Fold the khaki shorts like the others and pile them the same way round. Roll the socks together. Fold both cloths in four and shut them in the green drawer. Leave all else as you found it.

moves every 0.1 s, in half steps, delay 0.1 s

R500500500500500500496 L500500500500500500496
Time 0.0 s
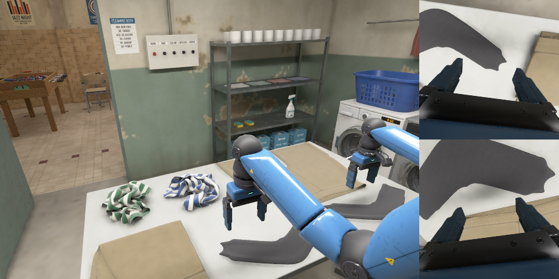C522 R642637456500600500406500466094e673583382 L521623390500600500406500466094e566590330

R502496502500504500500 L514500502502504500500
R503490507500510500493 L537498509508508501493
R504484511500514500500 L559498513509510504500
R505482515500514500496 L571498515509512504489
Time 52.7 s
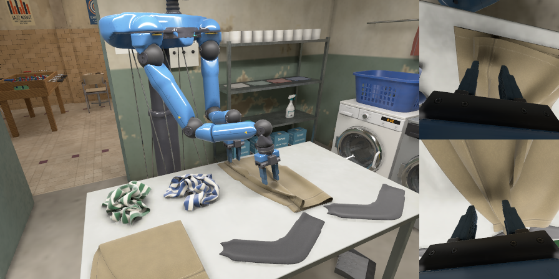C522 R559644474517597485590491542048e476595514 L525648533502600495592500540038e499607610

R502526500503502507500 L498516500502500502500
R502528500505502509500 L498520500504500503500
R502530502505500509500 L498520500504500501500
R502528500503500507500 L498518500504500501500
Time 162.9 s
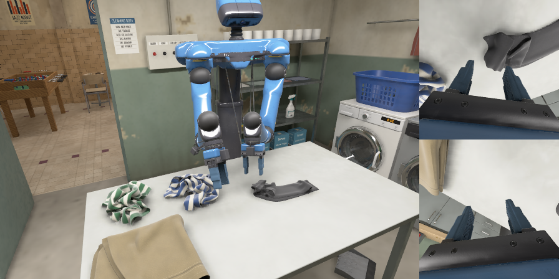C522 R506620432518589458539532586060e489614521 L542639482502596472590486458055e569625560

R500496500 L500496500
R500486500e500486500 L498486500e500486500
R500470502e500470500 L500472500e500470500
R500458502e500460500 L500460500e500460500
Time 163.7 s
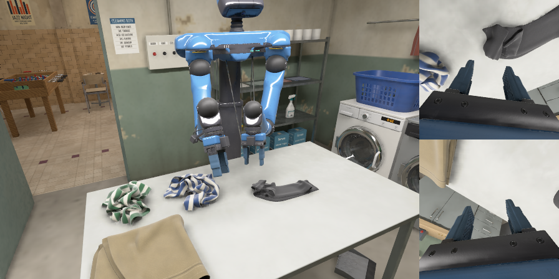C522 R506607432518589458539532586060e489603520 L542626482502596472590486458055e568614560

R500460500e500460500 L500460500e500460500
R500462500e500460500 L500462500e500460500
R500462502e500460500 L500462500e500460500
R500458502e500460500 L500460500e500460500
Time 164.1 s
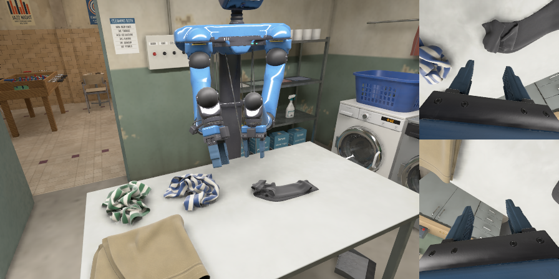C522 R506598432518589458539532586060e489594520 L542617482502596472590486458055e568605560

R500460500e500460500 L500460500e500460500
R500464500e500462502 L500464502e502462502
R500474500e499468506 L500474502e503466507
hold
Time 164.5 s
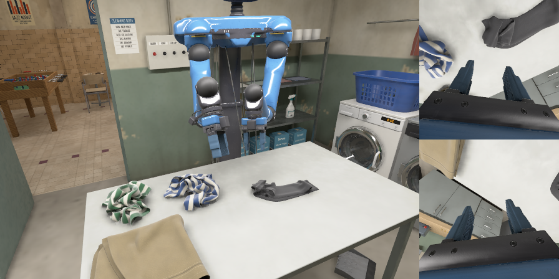C522 R506590432518589458539532586060e489585520 L542608482502596472590486458055e568596560

hold
hold
L500496498
hold
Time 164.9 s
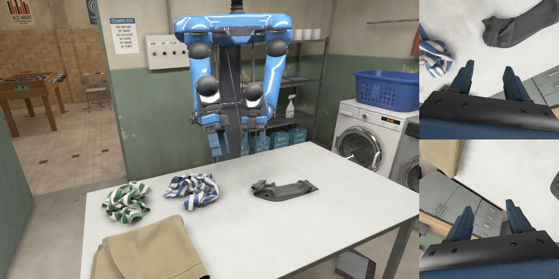C522 R506589432518589458539532586060e489583521 L542608482502596472590486458055e569594560

L502500500500500500503
L518508503504490501500
L538518503508478503506
L553526501507472505500
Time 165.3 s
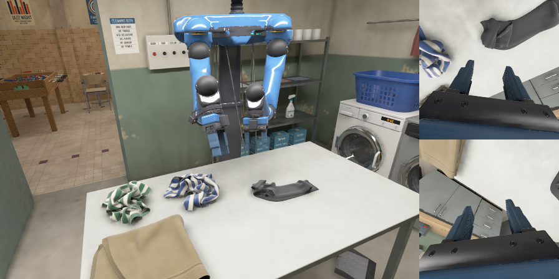C522 R506589432518589458539532586060e489583521 L545609482503597474592488463055e569594560

L563532501507472505508
L571536502508472503500
L575538503508472503511
L579540502509472504500
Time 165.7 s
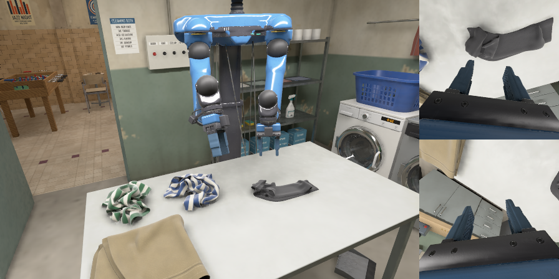C522 R506589432518589458539532586060e489583521 L560617482504598481598493483062e575596562

L581542502509472504503
L581542500508474503500
L581542500507474505503
L579540502507472505500
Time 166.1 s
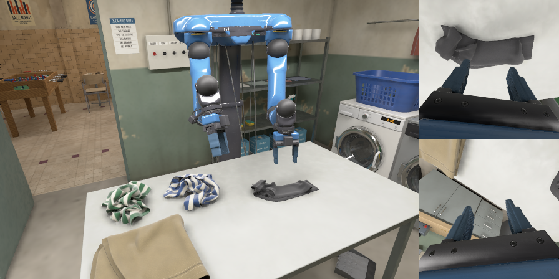C522 R506589432518589458539532586060e489583521 L578627483504599489600497504073e583598563

L573538503508472503503
L564534503508472503500
L557528502508472503500
L546522502508472503500
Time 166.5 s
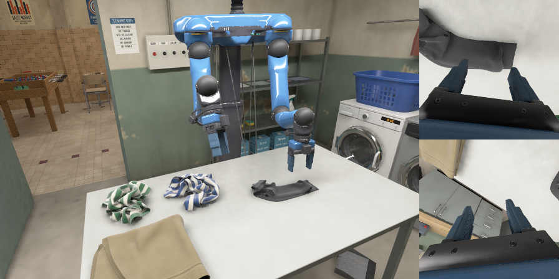C522 R506589432518589458539532586060e489583521 L593635483502600495597500525076e589598563

L534518502508474503500
L520510502506484501500
L506502501502496500503
hold
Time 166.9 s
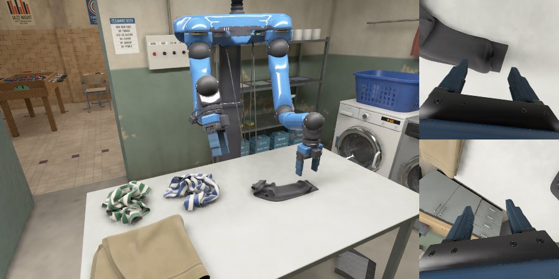C522 R506589432518589458539532586060e489583521 L600639483500600501592500540076e593596561

hold
L500498500
hold
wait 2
L498522500498498502487
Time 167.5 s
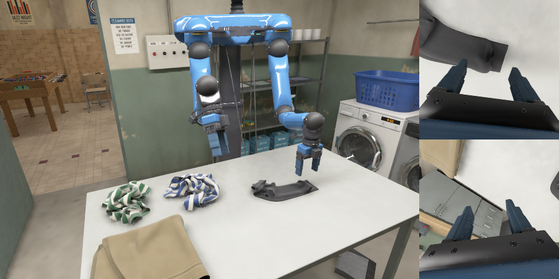C522 R506589432518589458539532586060e489583521 L600638483500600500592500540079e593596561

L498546498497498504480
L498552498499500504500
L500544498497502504500
L500536498
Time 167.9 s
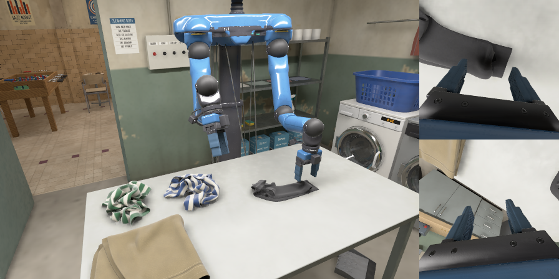C522 R506589432518589458539532586060e489583521 L599646483498600500592502540075e593597562

L500530500
L500524502
L500520502
L500516500
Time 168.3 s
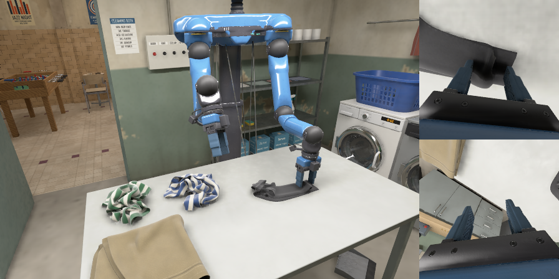C522 R506589432518589458539532586060e489583521 L599654483497600499592503539059e593598563

L500512500
hold
hold
hold
L500502500500500500491
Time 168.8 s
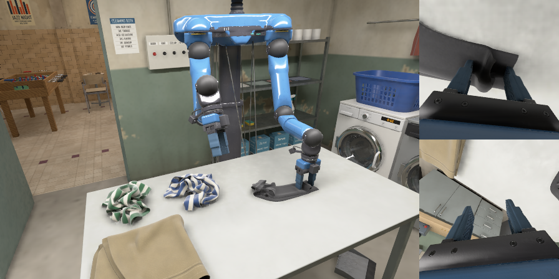C522 R506589432518589458539532586060e489583521 L599656483497600498592503539059e593598563

hold
hold
hold
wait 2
L500502500502498500492
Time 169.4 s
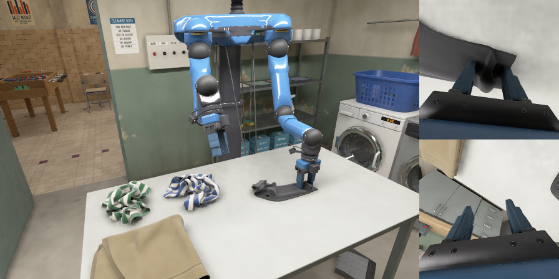C522 R506589432518589458539532586060e489583521 L599656482497600498592503539050e593598563

L496502499
L494502497500500500491
L492500497
L492500497500500500492
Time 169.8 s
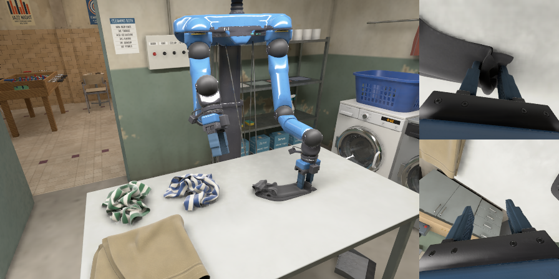C522 R506589432518589458539532586060e489583521 L599656482497600499592503540033e593597562

L492502497
L492502497500500500490
L492502497500500500490
L492502497500500500493
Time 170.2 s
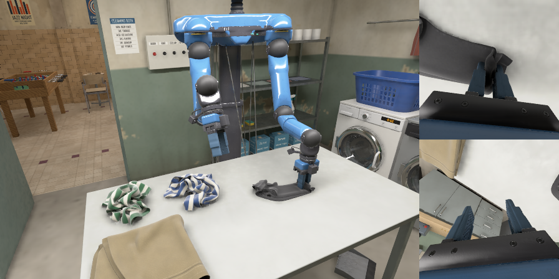C522 R506589432518589458539532586060e489583521 L597656481497600499592503540016e592597562

L492502497
L492502499500500500495
L492502499500500500495
L492504499
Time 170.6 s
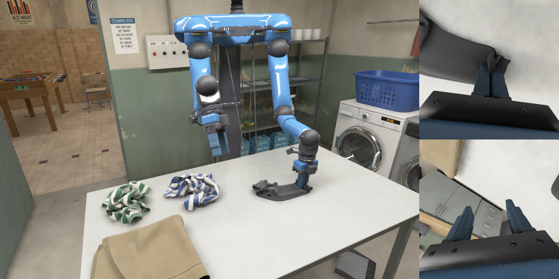C522 R506589432518589458539532586060e489583521 L596656481497600498591503540007e592597561

L492504497
L492504499
hold
hold
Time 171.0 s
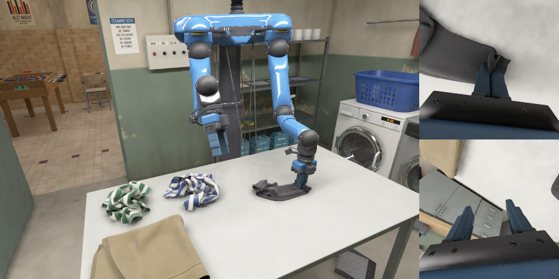C522 R506589432518589458539532586060e489583521 L594656480497600498591503540007e591597561

hold
L497478495493498495500
L493452493486496489500
L492436490484496487500
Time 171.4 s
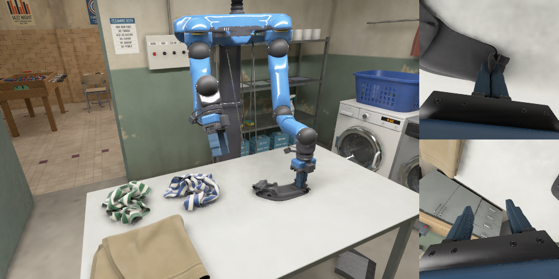C522 R506589432518589458539532586060e489583521 L594653479500600495591502541007e591597562

R500498502 L494430491484496487500
L494430489484496489500
L494432487481496491500
L495434485481496491500
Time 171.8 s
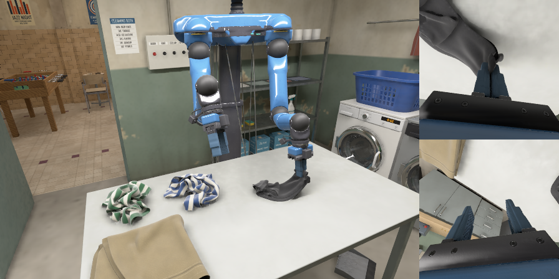C522 R506589432518589458539532586060e489583521 L592637477509598482590500544007e588599565

L497436485484496489500
L495434483484496489500
L495432483481498491500
L497432483481498491500
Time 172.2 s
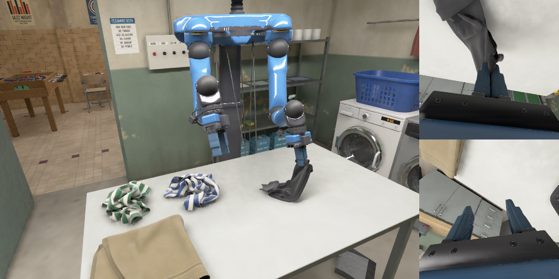C522 R506589432518589458539532586060e489583521 L591622473517593469589499546007e586599565

L497434481481496491500
L499434482481496491500
L499432482484496489500
L501432484484496489500
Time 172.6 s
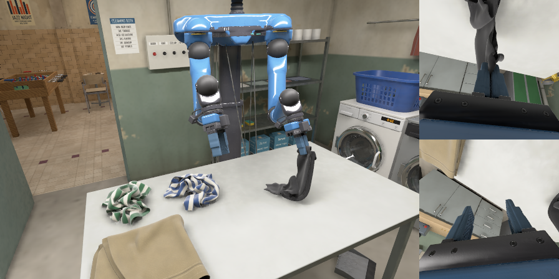C522 R506589432518589458539532586060e489583521 L590607469525586456587500549007e584598564

L501432484481496491500
L503432484483496491500
L504430487487496492500
L504428487491498494500
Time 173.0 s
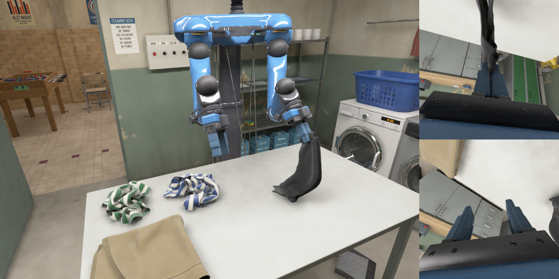C522 R506589432518589458539532586060e489583521 L591592466532578447586500551007e582596560

L505424485491498494500
L505420483491496494500
L503420482491496494500
L505420485491496492500
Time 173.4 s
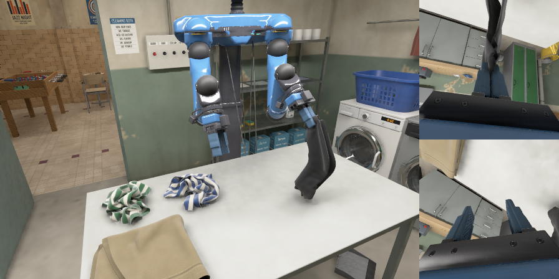C522 R506589432518589458539532586060e489583521 L592575462537573442585500553007e580590552

L505420485491498492500
L505420485491498494500
L507424485491496494500
L507428485491496494500
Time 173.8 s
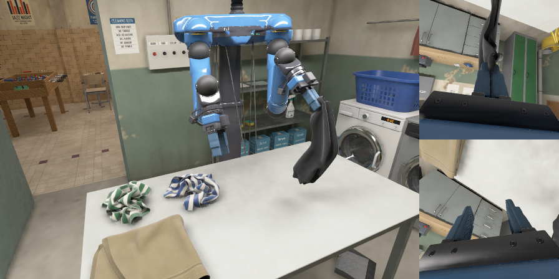C522 R506589432518589458539532586060e489583521 L593557459541567438584499555007e578583543

L504432487491498494500
L504440489491498494500
L504446491491496494500
L504456491491496494500
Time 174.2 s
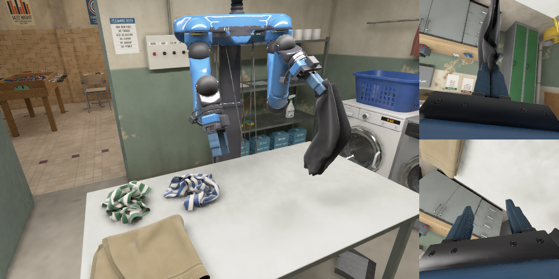C522 R506589432518589458539532586060e489583521 L594543455545561435582500557007e576575537

L503466492491498494500
L501480496495498495500
hold
hold
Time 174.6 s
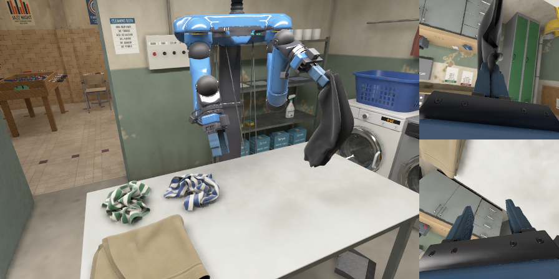C522 R506589432518589458539532586060e489583521 L595537454549556433581499559007e574572534

hold
hold
hold
hold
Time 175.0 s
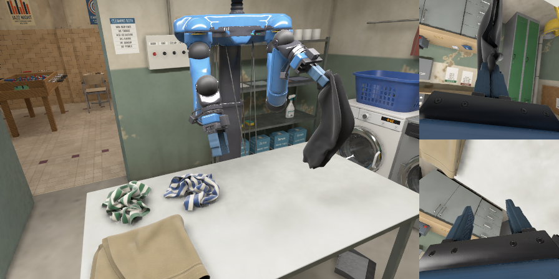C522 R506589432518589458539532586060e489583521 L595537454549556433581499559007e574572534

hold
hold
hold
hold
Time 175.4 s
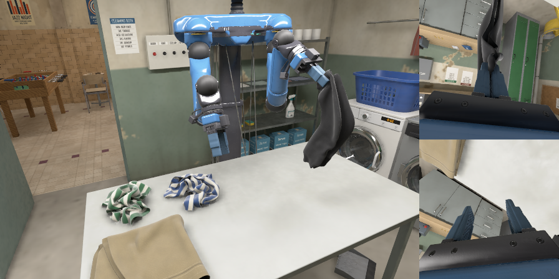C522 R506589432518589458539532586060e489583521 L595537454549556433581499559007e574572534

hold
hold
hold
hold
hold
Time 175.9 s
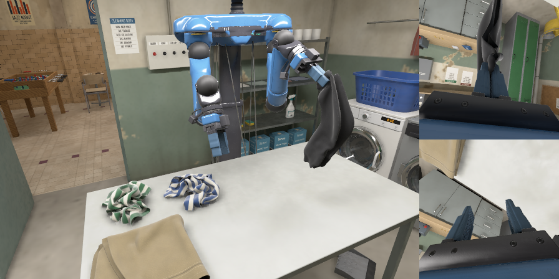C522 R506589432518589458539532586060e489583521 L595537454549556433581499559007e574572534

hold
hold
hold
hold
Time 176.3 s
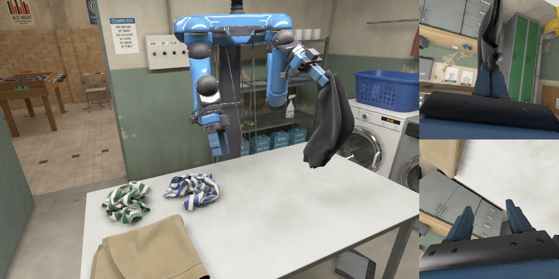C522 R506589432518589458539532586060e489583521 L595537454549556433581499559007e574572534

hold
R507500507493490507500
R514502513487478516500
R517502517484474520500
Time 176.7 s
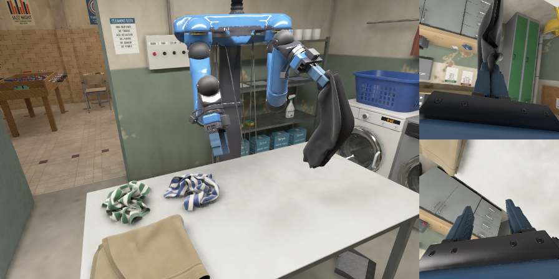C522 R507589433517588456533537587060e490584522 L594537454549556433581499559007e574572534

R519500520482474519500 L502498502
R520502522483476517500
R522504524485476518500
R524504525485476518500
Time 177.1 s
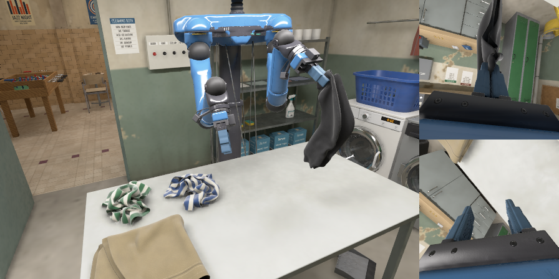C522 R512590437514584448510551585060e492589528 L595537454549556433581499559007e574572534

R526502525485476518500
R528502527483474517500
R529504530482474519500
R531504530484476520500
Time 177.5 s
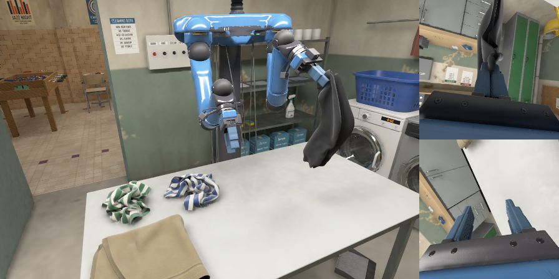C522 R518591443513579440486561578060e494594536 L595537454549556433581499559007e574572534

R532504528485476518500
R534504528485476518500
R536504529485476518500
R534504528483474517500
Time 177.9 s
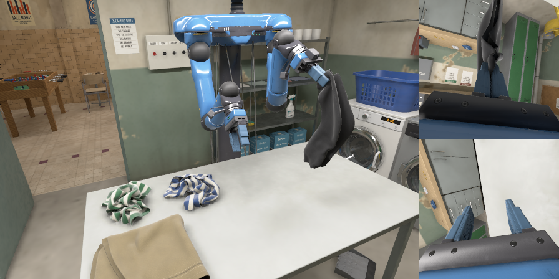C522 R525592449514573434463566565060e496599545 L595537454549556433581499559007e574572534

R536506527483474517500
R538504525485476518500
R538502525485476518500
R539504521483474517500
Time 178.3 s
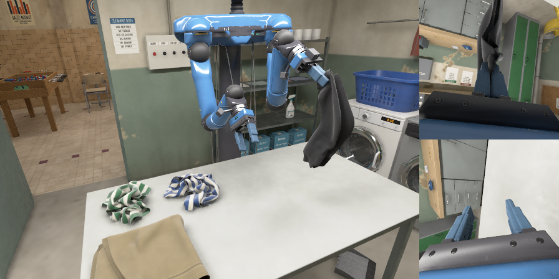C522 R533592455518567428442567547060e496602554 L595537454549556433581499559007e574572534

R539506519483474517500
R540504517485476518500
R542504516485476518500
R544504514483474517500
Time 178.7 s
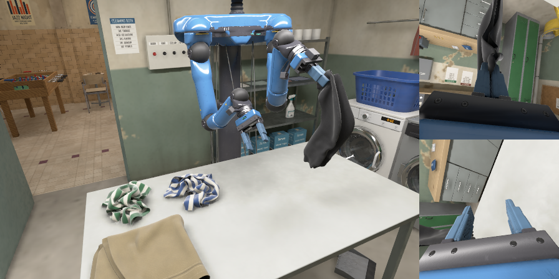C522 R542594459523560424426562526060e496604560 L595537454549556433581499559007e574572534

R549504513483474517500
R552504513485476518500
R554506514485476518500
R557506512483474517500
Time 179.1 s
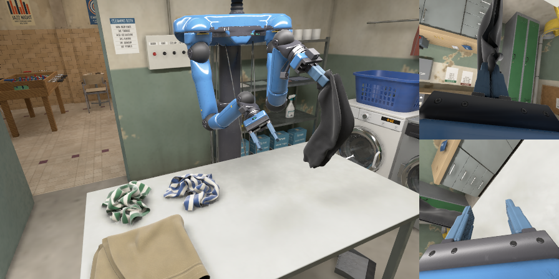C522 R553595462530555422415552503060e497605563 L595537454549556433581499559007e574572534

R559506513483474517500
R559506513485476518500
R557506512485476518500
R555506512483474517500
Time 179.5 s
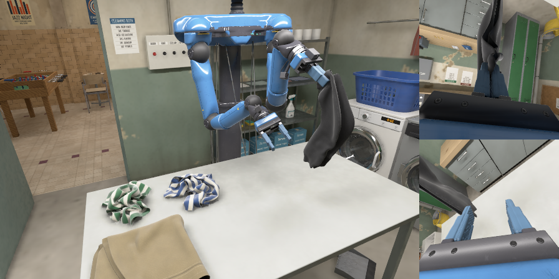C522 R567596465538550422410539481060e499605565 L595537454549556433581499559007e574572534

R553506511483474517500
R547504510485474518500
R541504509485474518500
R533504508483476517500
